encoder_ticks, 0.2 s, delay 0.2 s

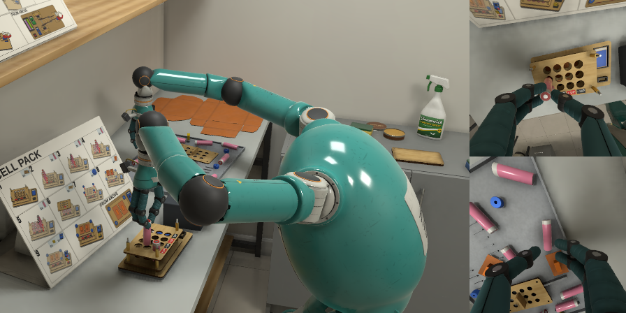R joints 112 57 -69 57 92 -97 54, 657 -280 69, 2 0 -100, 88 -48 1, 22, tips 0 -20 145, 12 19 147, -12 19 147. L joints 125 88 -77 117 -72 98 -53, 442 276 134, 2 8 -100, -34 -94 -8, 7, tips 0 13 145, 12 -10 146, -12 -14 147. Torso joints 384. Base. Camera 28 1426 858, 17 -90 -41, -98 -21 6
3326,2699,1259,2695,3091,944,2658,22,0,-20,145,12,19,147,-12,19,147,3466,3053,1173,3376,1231,3163,1448,7,0,13,145,12,-10,146,-12,-14,147,384,0,0,2048

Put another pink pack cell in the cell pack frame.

3309,2698,1260,2703,3087,959,2662,22,0,-19,145,12,19,147,-12,19,147,3461,3049,1171,3375,1228,3159,1449,0,0,5,142,12,-7,145,-12,-6,144,384,0,0,2048
